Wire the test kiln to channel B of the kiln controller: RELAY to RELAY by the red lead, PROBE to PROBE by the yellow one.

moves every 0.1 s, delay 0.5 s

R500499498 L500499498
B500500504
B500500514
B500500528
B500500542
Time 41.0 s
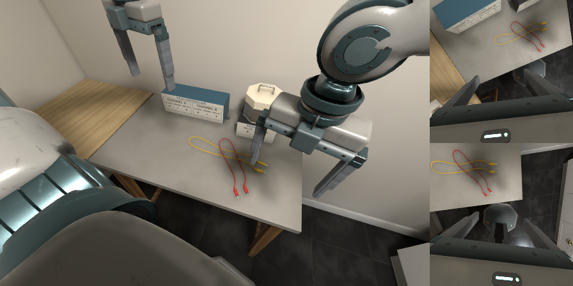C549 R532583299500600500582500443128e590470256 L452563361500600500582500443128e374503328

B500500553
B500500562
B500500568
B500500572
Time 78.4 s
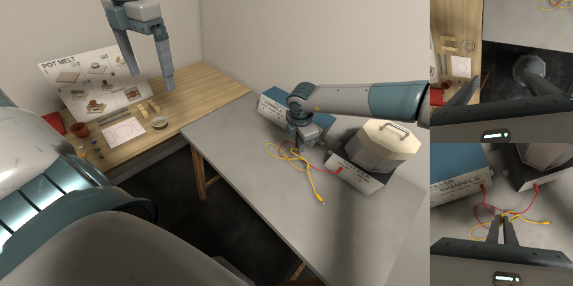C550 R578637366533594510530499405012e599540294 L452563360500600500582500443128e374503328

R521510520501488500500
R517504514
R513500509
R509499506
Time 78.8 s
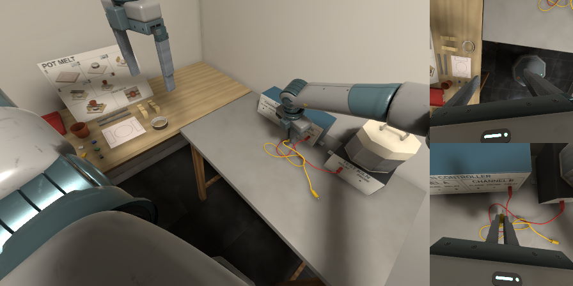C550 R578641379529594517553499415012e594547297 L452563360500600500582500443128e374503328

R507499504501500500500
hold
R503499501
hold
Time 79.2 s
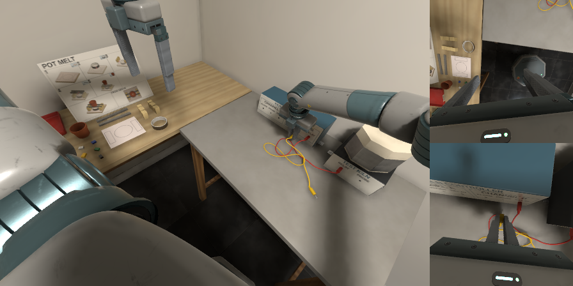C550 R584644386526594521563500423012e594552297 L452563360500600500582500443128e374503328

hold
hold
hold
hold
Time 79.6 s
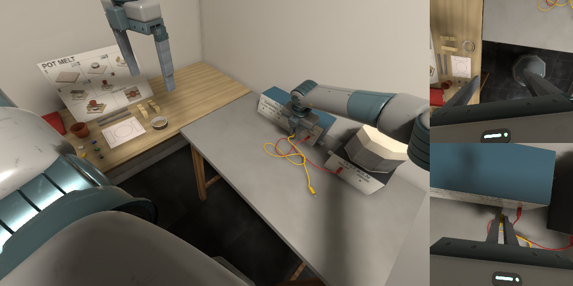C550 R586645388526594521563500423012e594552297 L452563360500600500582500443128e374503328

hold
R500498498
hold
hold
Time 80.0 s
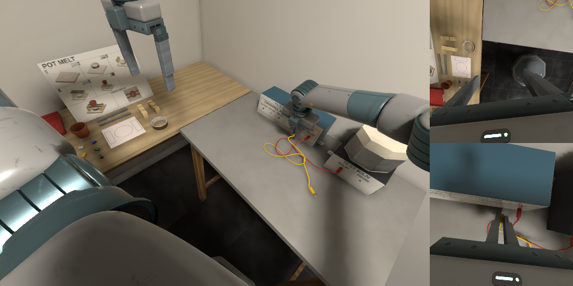C550 R586645389526594522563500423012e594553297 L452563360500600500582500443128e374503328

hold
R501498499
R502498500
R502499502
R503499503
R504499503
R505499503
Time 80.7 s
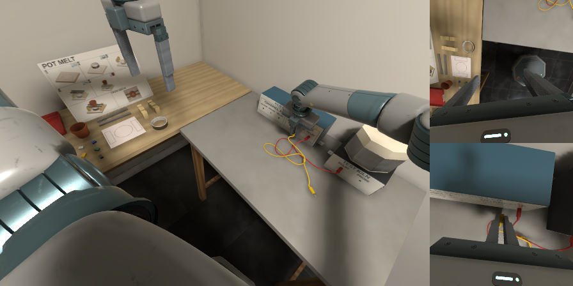C550 R586644388526594522563500423012e594552297 L452563360500600500582500443128e374503328

R506499503
R506499503
R507498503
R507498503
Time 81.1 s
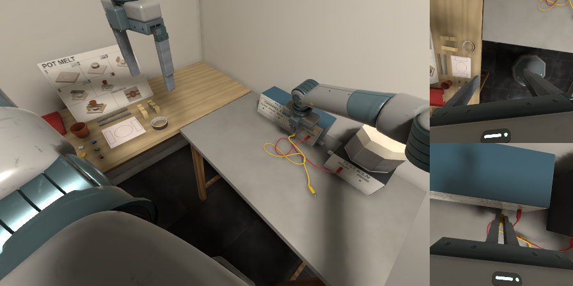C550 R587644390526594521563500423012e593553297 L452563360500600500582500443128e374503328

R508498504
R508498504
R509498505
R509498505
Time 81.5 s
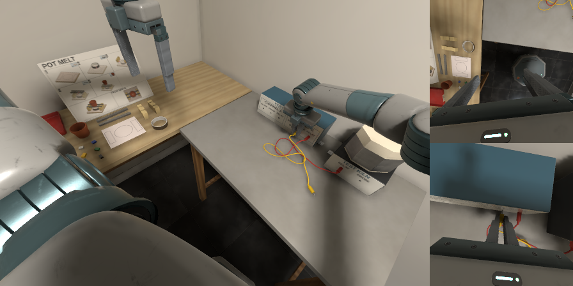C550 R589645391526594521564500423012e592554298 L452563360500600500582500443128e374503328

hold
R507498503
hold
hold
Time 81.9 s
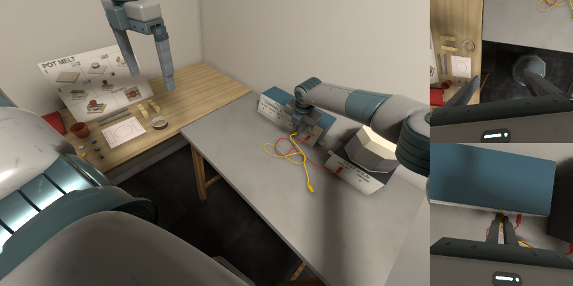C549 R590645392525595521563500423012e591556299 L452563360500600500582500443128e374503328

hold
R502498500
R499498497
hold
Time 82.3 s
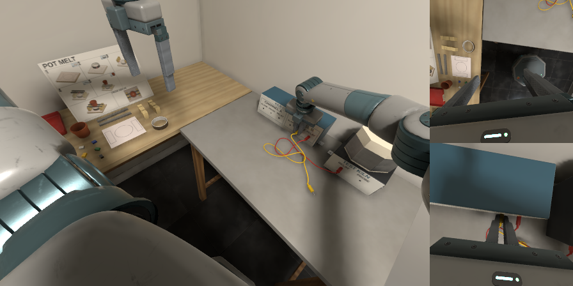C549 R591645393525595520564500423012e591556299 L453563360500600500582500443128e375503329

R499498496
hold
hold
hold
hold
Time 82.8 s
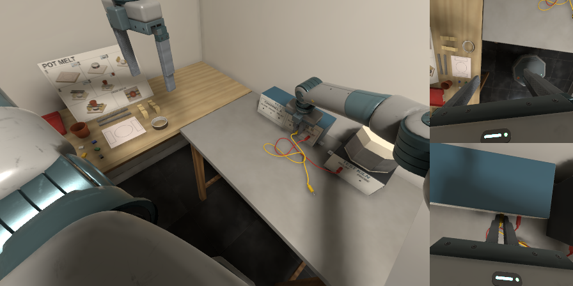C550 R590645392526594521563500423012e591555298 L452563360500600500582500443128e374503328

R500498498500500500516
R501498499
R501498499
R500497498
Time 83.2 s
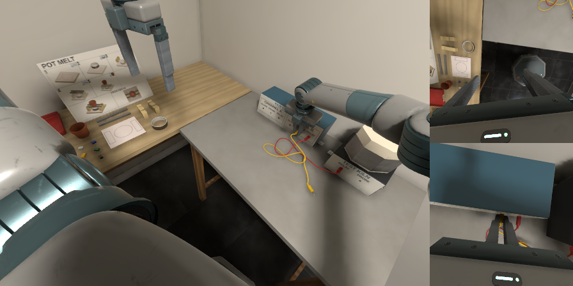C550 R590645392526594522564500423012e592555297 L452563360500600500582500443128e374503328

R496489494
R492479489500501500500
R491474482500507500500
R492474478500513500500
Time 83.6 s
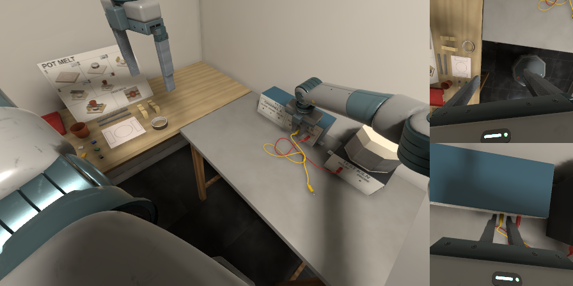C549 R591644393526594522564500423028e592555298 L452563360500600500582500443128e374503328

R494479474500519500500e501479499
R496483473500522500500e500482499
R498488472500524500500e499486500
R499491472499524500500e498490500
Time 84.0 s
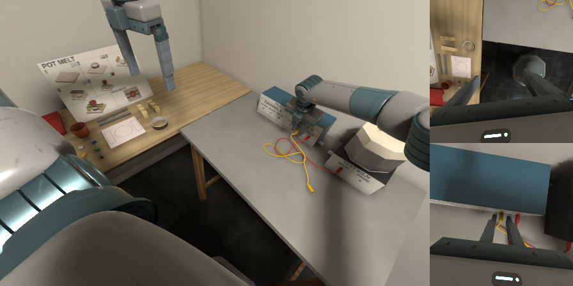C550 R589639390527594521562500422028e594550297 L452563360500600500582500443128e374503328

R499493472500525500500
R499494472500524500500
R500496472500524500500
R500497473499524500500
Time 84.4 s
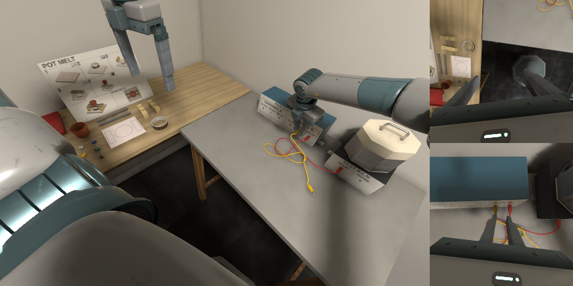C550 R587634382531594515543501410028e595543296 L452563360500600500582500443128e374503328

R501498473499525500500
R500499473500525500500
R500500473500524500500
R501500474500524500500
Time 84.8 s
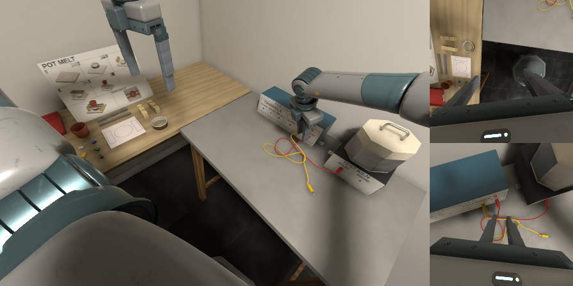C550 R587632373534594506516501401028e596540295 L452563360500600500582500443128e374503328

R500501474500524500500
R500501474500524500500
R500501474500524500500
R500501474499524500500
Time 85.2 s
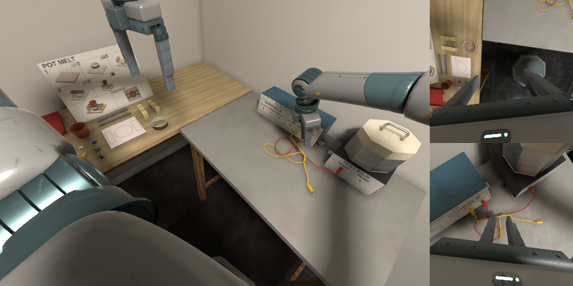C550 R587632365534594497488501401028e597539294 L452563360500600500582500443128e374503328

R500501475500524501500
R500502475500524501500
R500502474500525500500
R499503474499524500500
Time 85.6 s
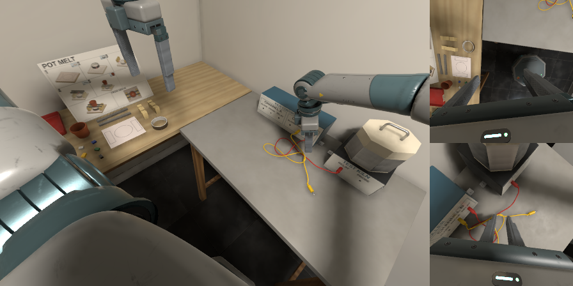C550 R587633357532594488462501408028e600539293 L452563360500600500582500443128e374503328

R499503474499524500500
R499504474500524500500
R499504473500524500500e512500492
R499505473500525500500
